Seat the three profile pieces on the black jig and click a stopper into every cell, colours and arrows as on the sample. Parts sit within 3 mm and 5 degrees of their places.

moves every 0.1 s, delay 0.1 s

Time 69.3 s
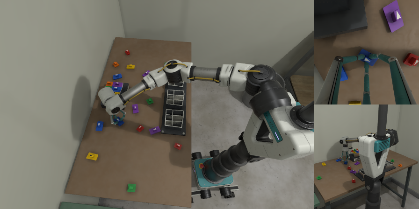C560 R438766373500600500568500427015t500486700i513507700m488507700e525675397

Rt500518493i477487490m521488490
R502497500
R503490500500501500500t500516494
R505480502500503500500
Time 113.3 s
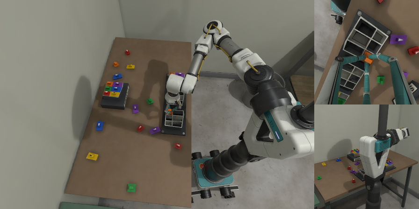C560 R524751382500600500401500511010t500491698i511507699m490506698e581658452

R501507499
R501507499
R501505499i477491490m521492491
R501504499
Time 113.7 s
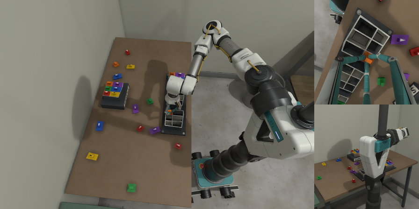C560 R524754382499600500401499511010t500491698i511506699m490506698e580657451

hold
R501503500
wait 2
R501501500t500506498i488496496m511496496
R501498500t500499500i499500500m500500501
R501491499i501500500m499500500
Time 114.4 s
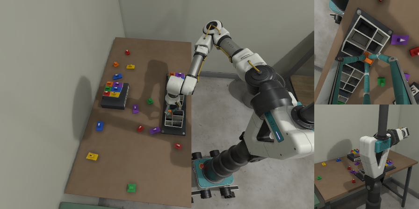C560 R524754382499600500401499511011t500490698i511507699m489507698e580657451

R500484498t500499500i501500500m499501500
R496477489t500498500i501501500m499501500
R490476477t500498500m498502500
R481482457t500491500i505504500m493504500
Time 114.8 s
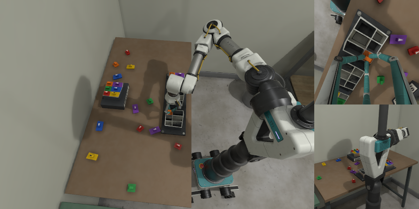C560 R523749381499600500401499511016t500487699i513507699m487508699e578657451

R472491441i505503500m494503500
R466497430501499500500t500494501
R464498426t500498501
R465498426500499500500i501501501e436519447
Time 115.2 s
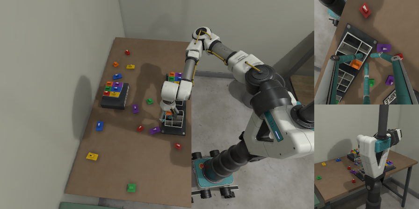C560 R515746364500600500401500511030t500479699i518510699m481511699e562663442

R465498426500499500500t500499500i501501500e442514445
R465499426m499500501e447511441
R465499426500499501500
R465499426
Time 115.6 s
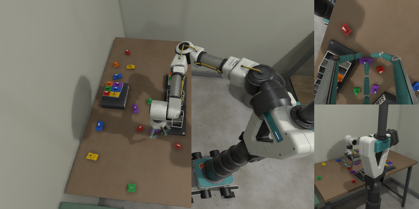C560 R501746336500600501400500509032t500478699i519511699m480511699e535671416

R465499426
R465498426499499501500
R465498426e472500430
R465498426
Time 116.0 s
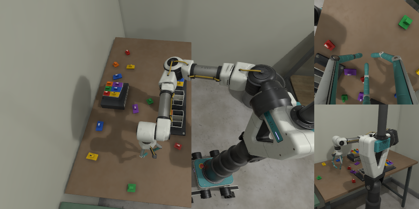C560 R489746313500600501400500509032t500477699i519511699m480511700e525673397

R464499427500499501500
R465503427
R467509430
R473519443500499502500
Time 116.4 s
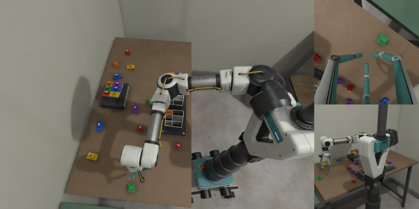C560 R475746284501600501400501507032t500477699i519511699m480511700e517672361

R480527459
R489529478499499502500
R496525491e504509486
R500516498
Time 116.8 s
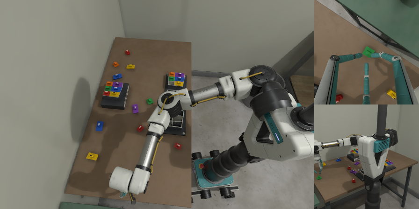C560 R468754271501600501400500507032t500477699i519511699m480511700e518674347

hold
R501502500
hold
hold
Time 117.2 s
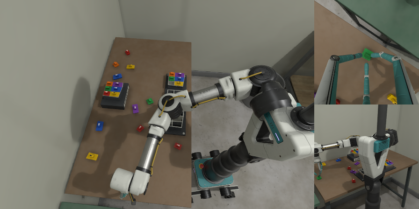C560 R468758270500600500400500506032t500477699i519511699m480511700e519675347

hold
R501501499
R501503499
R502505499
R502506500500501500500
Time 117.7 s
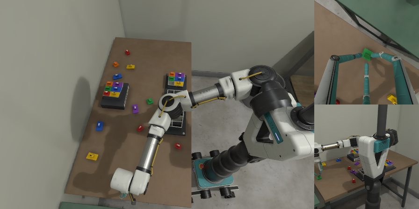C560 R468759270500600500400500506032t500477699i519511699m480511700e519676347

R502509500
R501512500
R501513499
R501512499
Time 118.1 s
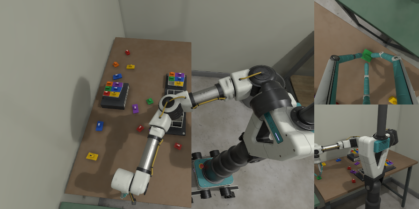C560 R468763270500600500400500507032t500477699i519511699m480511700e520678346

R502508499
hold
hold
hold
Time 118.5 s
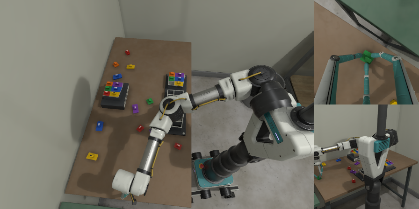C560 R468766270500600500400500507032t500477699i519511699m480511700e520679346

hold
hold
R501499500
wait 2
R501500500501499500500t500505500i496498500m505497500
R501501500
Rt500505500i497498500m505497500
R501500499t500505500i497498500m505497500
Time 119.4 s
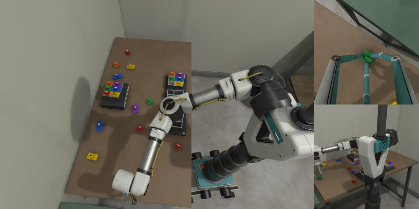C560 R468766271500600500400500506025t500482699i516510699m484509700e520679345

Rt500505500i497498500m505497500
Rt500505500i496498500m505497500
Rt500501500i496498500m505497500
Rt500501500i499499500m502499499
Rt500508497i492495497m510495496
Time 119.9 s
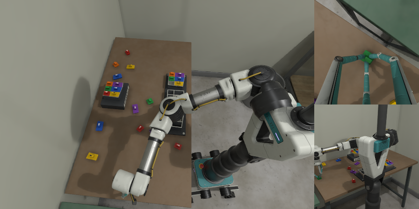C560 R468766271500600501400500506015t500487700i514508700m489506700e521679345

R501498499t500514495i484491493m517491492
R502491500t500517493i479488490m521488490
R503480503
R510466516t500514495
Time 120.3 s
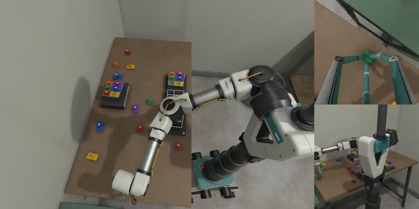C560 R468765271500600501400500506011t500490698i512507699m491505699e520678346

R518456531e490483549
R528452550e492483569
R535456563500501499500e499485580
R539469570e507491583
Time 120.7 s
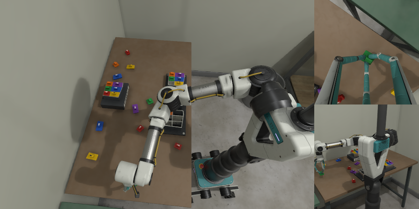C560 R474751282499600500400499506010t500490698i512507699m491505699e518673368

R541482572e515496581
R542493572e521499577
R542497572e527499575
R542499572501501498500e533498574
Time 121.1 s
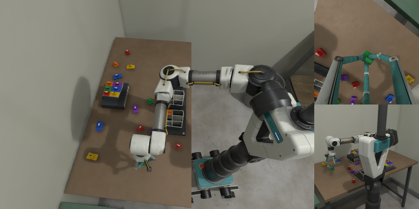C560 R486745304499600500400499507010t500490698i512507699m491505699e522672390

R541499572e538495572
R541500572e544492571
R541499572501501499500i480489491m521489490
R541499571
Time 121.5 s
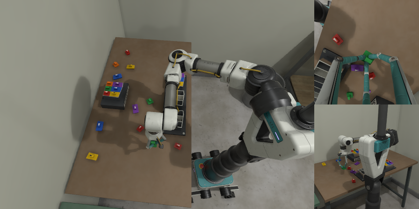C560 R502745333500600500400500508010t500490698i512507699m491505699e539670421

R541499571
R540499570
R539499567500501499500
R533502555
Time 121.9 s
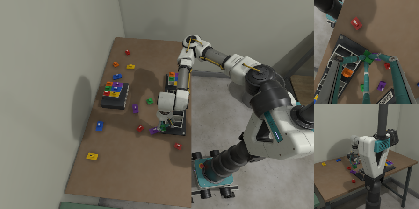C560 R515745358500600500400500509010t500490698i512507699m491505699e561664441

R524506540i479490491m521490491
R514510521
R506512508
R502509501501500500500
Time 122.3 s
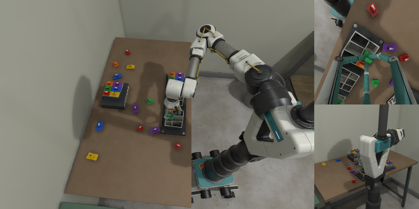C560 R523747372500600500400500509010t500490698i512507699m491505699e572661448

R501505499
hold
hold
hold
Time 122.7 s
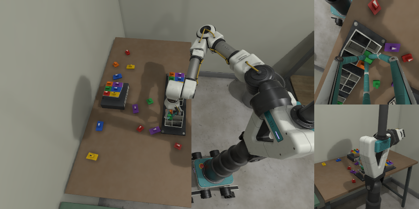C560 R523750372500600500400500509010t500490698i512507699m491505699e572661448

R500501499500499500500t500513496m522491491
R500503499500498501500
R500506499
R501508499
R501508499
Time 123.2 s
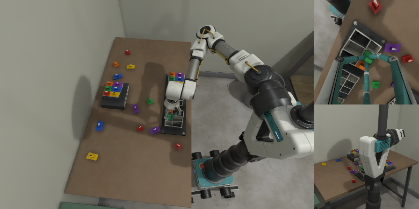C560 R523752372500600500400500508010t500490698i512507699m491505699e572662448

R501508499
R500506499
R500505499
Ri478491491m522491491
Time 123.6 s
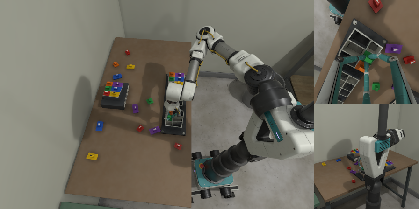C560 R523754372500600500400500508010t500490699i512507699m491505699e571663447

hold
hold
R500501500t500506498i489496496m511496496
R500498500t500501500i500500501m500500501
R500491500t500499500i501500500m499500500
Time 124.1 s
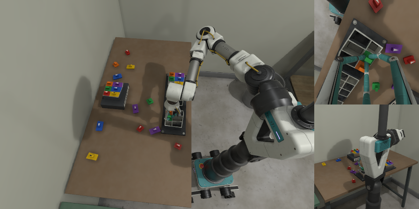C560 R523754372500600500400499508012t500489699i513507699m490505699e572663447

R499484499500499500500t500499500i501501500m499501500
R491477496500494500500t500498499i501501499m499501499
R479476492500487500500t500498499i501502499m498502499e487491496
R460482487500476500500t500492500i506504500m492505500e472499486
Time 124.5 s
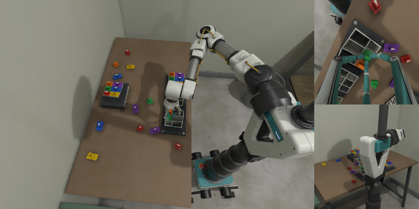C560 R520748372499600500400499501017t500486698i515508699m488506699e570661447

R444491484500467500500t500492501i505503501e462503479
R434500481500461499500i503501501
R430506480500458500500
R430517479500458500500
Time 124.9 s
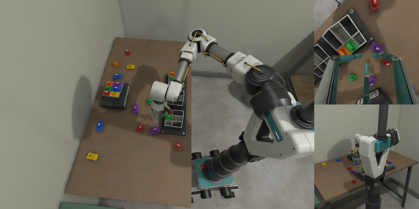C560 R502746367501600500406500466031t500478699i520511699m481511699e559663441

R433528480500459501500
R445537484500466501500
R460541488500475502500e478517472
R479536494500486502500e489514483
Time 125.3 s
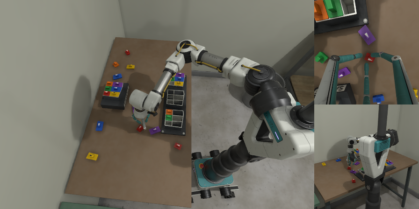C560 R479756360502600500431501427031t500478699i519511699m481511699e543668427

R492527497e495509491
R499516500e500505498
R501508499500499501500e501503500
Re501503500
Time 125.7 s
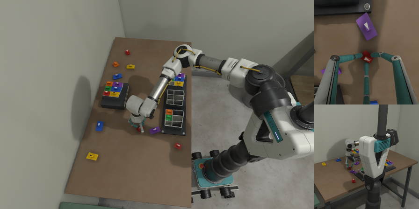C560 R475766359500600500438500422031t500478699i519511699m481511699e540672422

R502500499
hold
hold
hold
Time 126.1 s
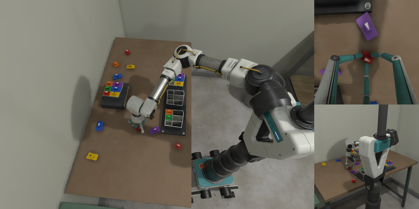C560 R475766359500600500438500421031t500478699i519511699m481511699e540672422

Rt500502500i497499500m502499500
R502499499t500505500i496498500m504498500
Ri496498500
Rt500505500i496498500m504498500
Rt500505500i496498500m504498500
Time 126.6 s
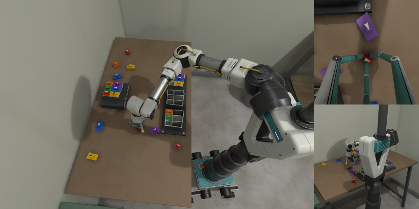C560 R475766359500600500438500421022t500483699i515509699m484509699e540672422

Rt500505500i496498500m504498500
Rt500505500i496498500m504498500
Rt500499500i499500500m500500501
Rt500505498i492495497m507496497
R501497499t500512495i485491493m515491493
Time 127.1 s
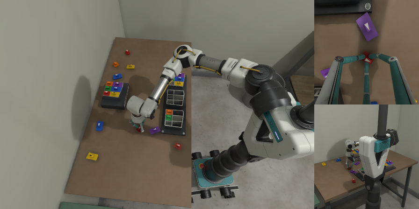C560 R476766359500600500438500421015t500487700i512507700m487507700e540672422

R501490500t500517494i479488491m521488491
R503480503500501500500t500515494i480489491
R511466514501505500500t500514495
R521456528501510501500m519490492
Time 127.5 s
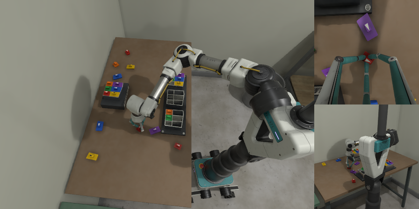C560 R476763360500600500438500422010t500490698i511506699m489506699e541670424

R532452545500516501500i480489491
R541456558500521501500
R545469565500523501500
R547482566500524500500
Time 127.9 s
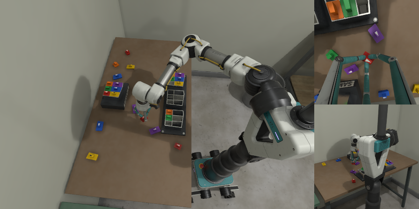C560 R484749373498600500426499433010t500490698i510506699m489506699e552664436

R546493566500523500500
R546497566500524501500
R546498566500523501500
R547498566499524501500
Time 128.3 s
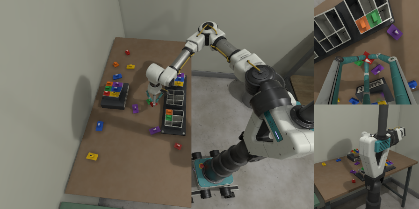C560 R500745397497600500410498457010t500490698i510506699m489506699e576656450

R547498565499523500500
R546498566499524501500e568472511
R546498565500523501500
R544499562500522501500
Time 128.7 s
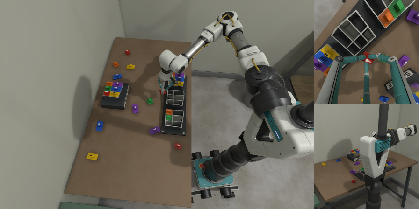C560 R518745423496600500401496488010t500491698i510506699m489506699e606644457

R537503551500518501500t500512495i479490491m520490491
R527506537500514500500
R515510520500508500500
R507511508
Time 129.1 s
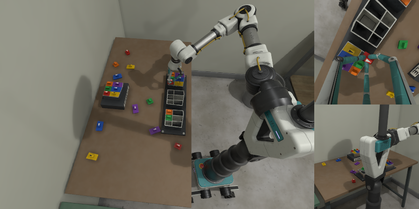C560 R529746440495600501400495507010t500491698i510506699m489506699e617639456

R502509502
R500505499t500512496m521491492
hold
hold
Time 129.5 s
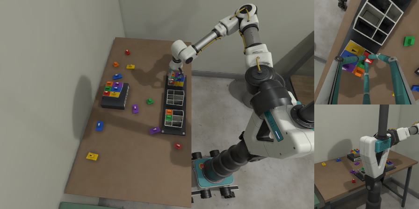C560 R531749442495600501401495510010t500491698i510506699m489506699e617638456

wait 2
R501498499
hold
R501498498500500501500t500511496i478491490m521491491
R501498498
hold
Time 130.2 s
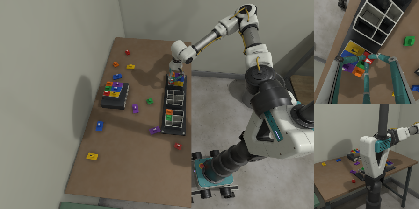C560 R530749442495600501401494510010t500491698i510506699m489507699e618638456

hold
R501501499
R501503499500499501500
R501506499
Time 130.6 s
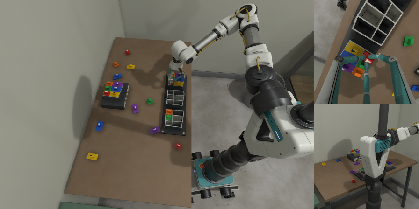C560 R530750442494600501401494510010t500491698i510507699m489507699e617638456

R501508499
R500509499
R500508499
R501507499
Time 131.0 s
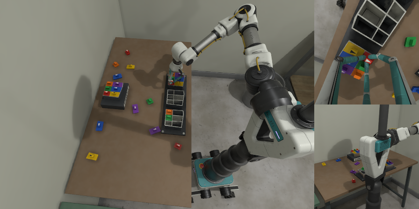C560 R530753442494600501401493509010t500491698i510506699m489507699e616639456

R501505499i478491491m522492491
hold
R500503499
hold
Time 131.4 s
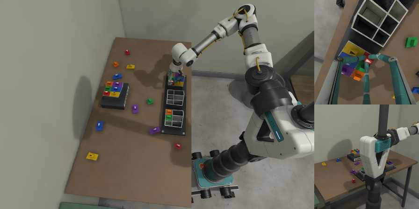C560 R531754442493600501401493509010t500491698i510506698m489507699e616639456

hold
R500500499t500505498i489496496m511496496
R500497499t500501500i500500501m500500501
R500491499t500499500i501500500m499500500
R499484498500501500500t500498500i501501500m499501500
R492477492499506500500i501501499m499501499e500504500
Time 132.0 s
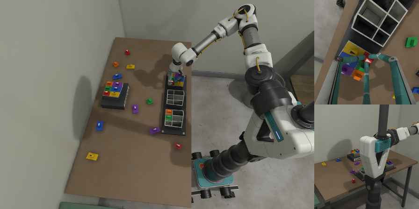C560 R531753442493600501401493509013t500490698i512507699m487507699e616639456

R482475484499513499500t500498500i501502500m498502500
R466482471498524499500t500492500i506503500m495504500
R452491462498534498500t500491501m495503500
R443500454498541497500i505502500m496502500
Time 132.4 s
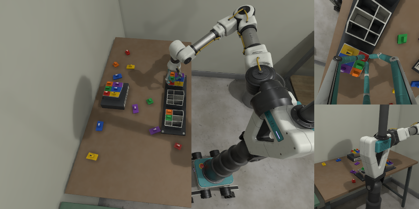C560 R525746438494600500403494523020t500485698i514509699m485509699e613641457

R439506452498544497500t500497501
R439517451499545497500
R442528453499543497500
R453537461500535498500e438527478
